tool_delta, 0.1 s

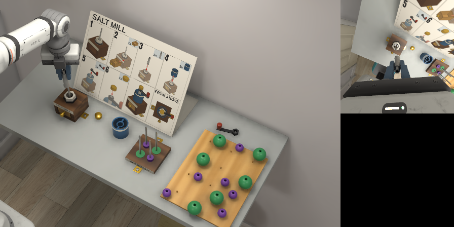R -307 1352 1187, 0 100 0, 100 0 3, 16. Base. Camera 1563, 2 79 61, 100 -2 0

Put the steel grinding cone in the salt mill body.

R522497499500500503485 B500500500
